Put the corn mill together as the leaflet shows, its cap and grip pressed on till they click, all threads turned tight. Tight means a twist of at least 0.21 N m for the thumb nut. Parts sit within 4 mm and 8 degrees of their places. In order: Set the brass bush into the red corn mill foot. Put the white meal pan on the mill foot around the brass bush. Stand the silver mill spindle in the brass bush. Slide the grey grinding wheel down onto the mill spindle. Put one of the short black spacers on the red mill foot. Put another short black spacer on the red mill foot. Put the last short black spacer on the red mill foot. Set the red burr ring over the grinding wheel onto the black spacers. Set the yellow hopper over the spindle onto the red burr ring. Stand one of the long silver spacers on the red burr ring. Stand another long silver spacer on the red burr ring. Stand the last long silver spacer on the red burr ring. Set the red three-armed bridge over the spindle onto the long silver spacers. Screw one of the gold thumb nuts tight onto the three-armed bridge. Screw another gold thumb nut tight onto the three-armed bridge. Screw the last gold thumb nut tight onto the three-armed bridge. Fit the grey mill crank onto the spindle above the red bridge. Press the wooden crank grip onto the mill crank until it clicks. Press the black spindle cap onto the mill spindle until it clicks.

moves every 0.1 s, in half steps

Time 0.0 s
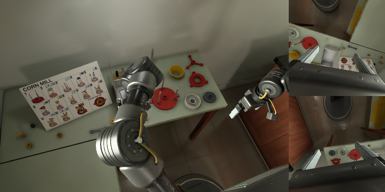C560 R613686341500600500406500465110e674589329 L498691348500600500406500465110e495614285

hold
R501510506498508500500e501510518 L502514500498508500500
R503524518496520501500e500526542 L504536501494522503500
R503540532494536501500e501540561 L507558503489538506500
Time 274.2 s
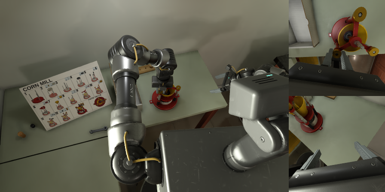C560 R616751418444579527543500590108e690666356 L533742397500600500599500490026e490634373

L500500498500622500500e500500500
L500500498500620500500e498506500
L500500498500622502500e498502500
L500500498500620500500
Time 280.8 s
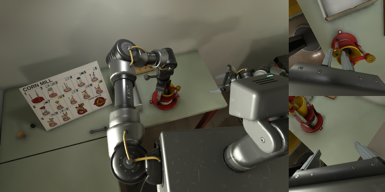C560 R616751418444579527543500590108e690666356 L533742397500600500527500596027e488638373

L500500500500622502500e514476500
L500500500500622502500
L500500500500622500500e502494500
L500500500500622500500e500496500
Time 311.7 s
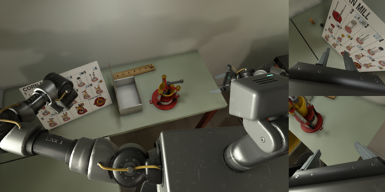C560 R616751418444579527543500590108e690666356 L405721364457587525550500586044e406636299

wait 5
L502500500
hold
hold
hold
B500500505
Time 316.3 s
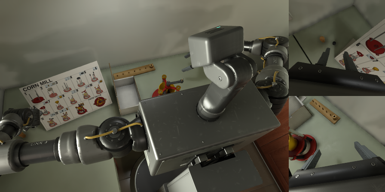C560 R575751458440579515524500597108e659666412 L359744352452583529550499587044e393647281

L425550457505524509500
L428550462505524507500
L432552464505524507500
L441562470505520507500e499534533
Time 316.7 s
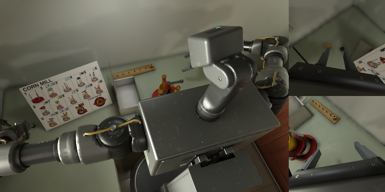C560 R574751458440579515524500597108e659666412 L344755343453579540564500577044e394649281

L454572475505516507500e500548540
L469570480503512504500
L478558485503508504500
L487534494502504502500
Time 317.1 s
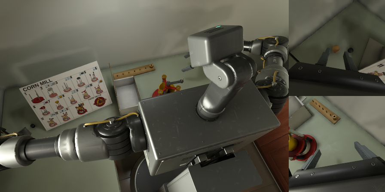C560 R574751458440579515524500597108e659666412 L337767340454577545570500572044e394658288

hold
hold
hold
hold
hold
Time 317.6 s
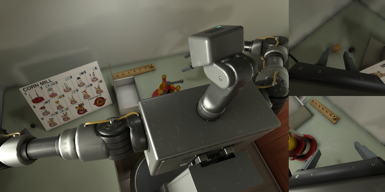C560 R574751458440579515524500597108e659666412 L337768340454577545570500572044e394660289

hold
L495514507
L490524512
L484530517
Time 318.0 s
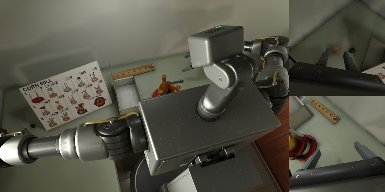C560 R575751458440579515524500597108e659666412 L336770341454577545570500572044e394662292

L480526517
L484522517
L490518512
L495510505
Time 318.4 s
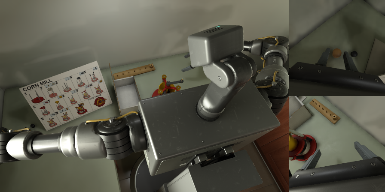C560 R574751458440579515524500597108e659666412 L333775344454577545570500572044e396668297

hold
hold
L502500498500500500472
hold
hold
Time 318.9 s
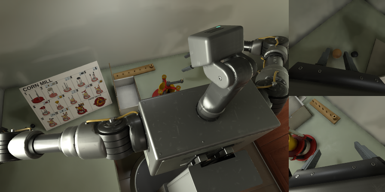C560 R574751458440579515524500597108e659666412 L333775344454577545570500572044e396669297

L500500500
hold
hold
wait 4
L498500500
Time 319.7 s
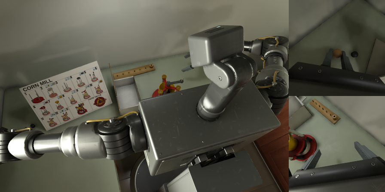C560 R574751458440579515524500597108e659666412 L333775344454576545570500572026e396669297

hold
hold
hold
L509474505500502500500
L522448511502506500500
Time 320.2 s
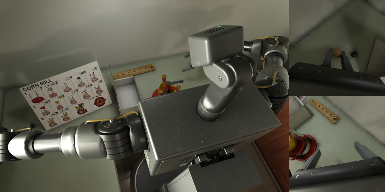C560 R574751458440579515524500597108e659666412 L333775344454577545570500572026e396668297

L541426520504510497500
L563422531505514495500
L585418544507520495500
L601420554509524495500
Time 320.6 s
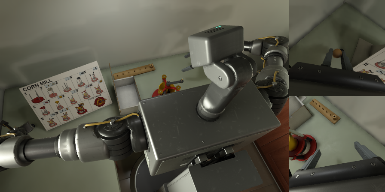C560 R574751458440579515524500597108e659666412 L344760350460576551576496565026e393655286

L614420560509528493500
L621418565511530492500
L623418564511530492500
L623418563511530492500
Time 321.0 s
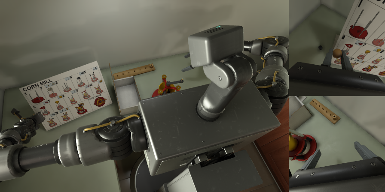C560 R574751458440579515524500597108e659666412 L363746359471574561585490552026e395647275

L623422563511528492500
L623426563511528492500
L622430561511528492500
L622430561511530492500
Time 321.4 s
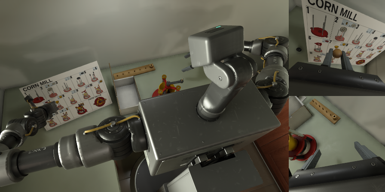C560 R574751458440579515524500597108e659666412 L387732371486571569592483535026e396645272

L624430560511530492500
L622430561511530492500
L624430560511528492500
L622430561511528492500
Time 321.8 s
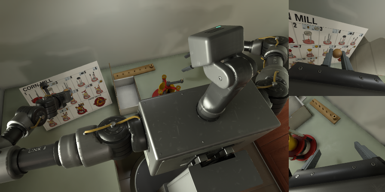C560 R574751458440579515524500597108e659666412 L413716384506565576596476513026e395645275

L624432558509528493500
L628434558509530495500
Re500502500 L632440557510530497500e490502580
L634448555512530496500e489498591
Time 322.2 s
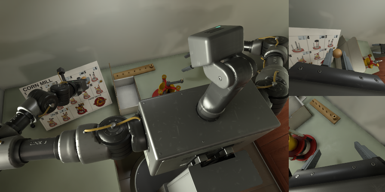C560 R574751458440579515524500597108e659666412 L438704394522560577596473493026e393646287

L640456554512532498500
L643468549510532500500
L645480547510532502500
L647488547511532504500
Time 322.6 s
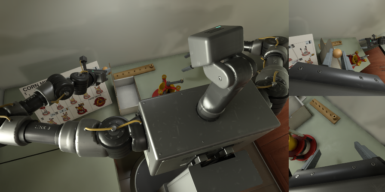C560 R574751458440579515524500597108e659666412 L465697404538554575592474471026e393647309

L646494545511530504500e533516641
L648496545511530506500e544512645
L650498544511532506500e556512643
L650498542509532507500e567514640
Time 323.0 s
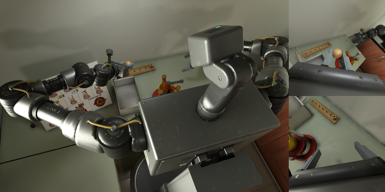C560 R574751458440579515524500597108e659666412 L493697413551551569585481451026e401650337

L649500536507532509500e581508635
L648502528506532511500e590496630
L649504522504532516500e604484628
L647512512499530518500e615474622
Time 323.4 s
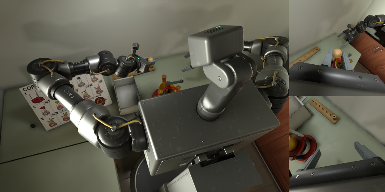C560 R574751458440579515524500597108e659666412 L522697419561552559574489434026e418650362

L648524502493530523500e633466618
L643534493490528528500e648460607
L633544486490528530500e651464591
L619552482488524528500e646474573
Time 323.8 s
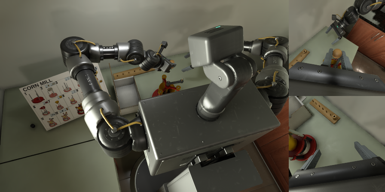C560 R575751458440579515524500597108e659666412 L549703418561565544561496421026e445644383

L594558482489520524500e625490550
L570562483491516520500
L543562490496510513500
L523560494497506509500
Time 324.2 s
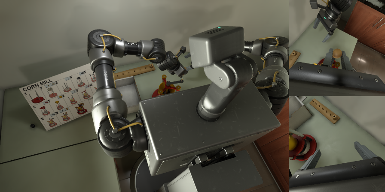C560 R575751458440579515524500597108e659666412 L564715415556576533552499414026e465644390

L510542497
hold
hold
L500500498
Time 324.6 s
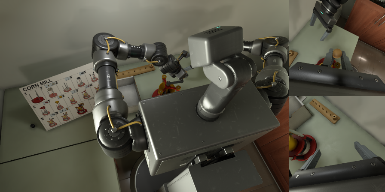C560 R574751458440579515524500597108e659666412 L566720415555577532551500414026e468648390

hold
hold
hold
L500510500
L500518498
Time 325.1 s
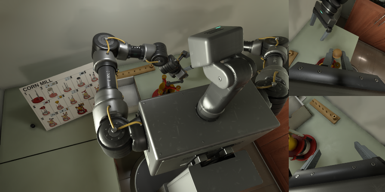C560 R574751458440579515524500597108e659666412 L566720415555577532551500414026e467648390

L500520498
L500514500
L500510500
L500510500
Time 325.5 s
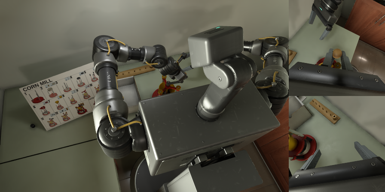C560 R574751458440579515524500597108e659666412 L566724415555577532551500414026e468651390

L500510500
L500514500
L500520500
L500524500500500500500
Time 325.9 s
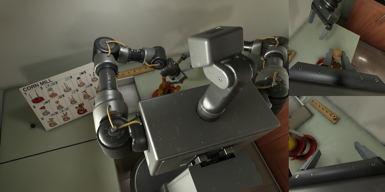C560 R574751458440579515524500597108e659666412 L566726415556576533551500414026e468653390

L498522498
L500512500
hold
hold
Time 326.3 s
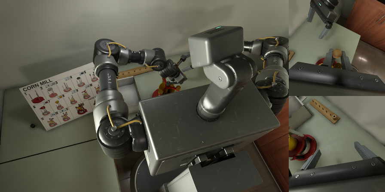C560 R575751458440579515524500597108e659666412 L566728415556576533551500414026e468655390

hold
L499504492499508504500
L502506486499516506500
L503508477497528509500
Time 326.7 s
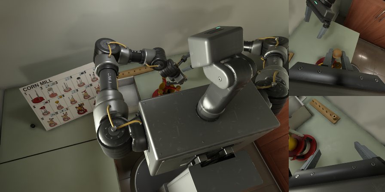C560 R575751458440579515524500597108e659666412 L567729413556578529545500411026e468654390

L504506471499536508500
L503504469499540506500
L501502465499542506500
L499502466499542504500
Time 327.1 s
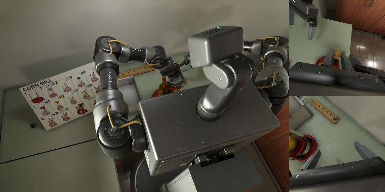C560 R574751458440579515524500597108e659666412 L567730407558581513520501402026e469652390

L497502468501540504500
L499504478501528506500
L498508486501516506500
L499510494
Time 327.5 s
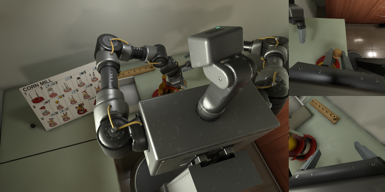C560 R575751458440579515524500597108e659666412 L567731403557582504503502400026e470649391

L499512496500502502500
L498514498
L498518498e508504501
L498518498498500502500
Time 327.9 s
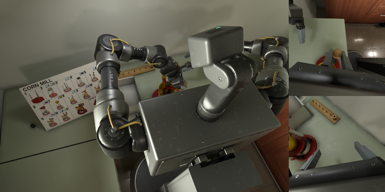C560 R574750458440579515524500597108e659666412 L567731403557582504503503400026e471650391

L496520499
L496522499
hold
hold
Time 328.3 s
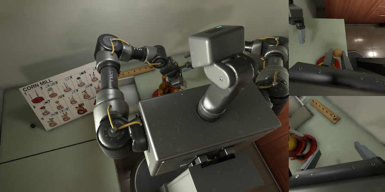C560 R574751458440579515524500597108e659666412 L567731403558582504502503400026e471649391

L498512500
L498502500498498502500
L499494504497494496500
L498488510497486490500
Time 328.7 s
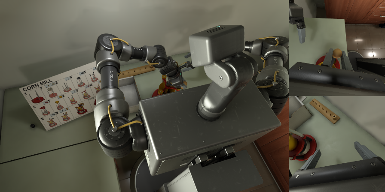C560 R575751458440579515524500597108e659666412 L567731404558581504505502400026e470649391

L499488518496476488500
L500492524499470490500
L500496526501464496500
L500500528502462498500
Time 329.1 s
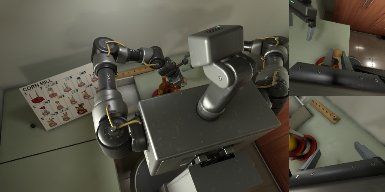C560 R574750458440579515524500597108e659666412 L567729408560578516525500403026e467652390

L499500531500462500500
L496500529500462500500
L494500529500462500500
L492500527502462500500
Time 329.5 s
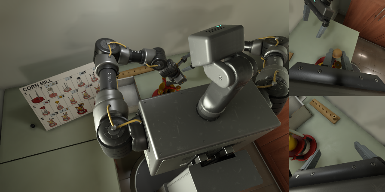C560 R574751458440579515524500597108e659666412 L566729413556578528545500411026e468654390

L492500527500464500500
L492500526500466500500
L493500519500474500500
L494500511502484502500
